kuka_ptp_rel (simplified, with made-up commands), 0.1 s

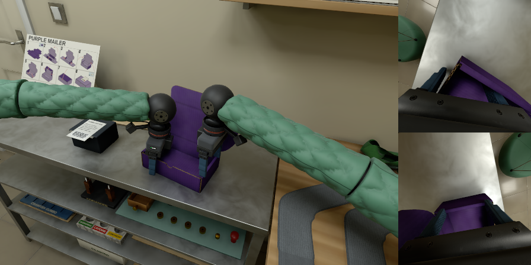R joints 95 28 -84 99 95 -96 -11, 765 -3 77, 0 2 -100, -99 13 0, 90. L joints 105 42 -104 105 98 -90 -16, 756 180 22, -3 12 -99, 98 22 0, 83. Torso joints 471. Base. Camera 242 -136 563, 78 26 -57, 35 -94 5

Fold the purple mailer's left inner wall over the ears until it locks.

R: GRIP(90.1)
L: PTP_REL {A1 -0.04, A2 -0.14, A3 0.03, A4 0.06, A5 0.01, A6 0.02, A7 0.20}
L: GRIP(83.9)
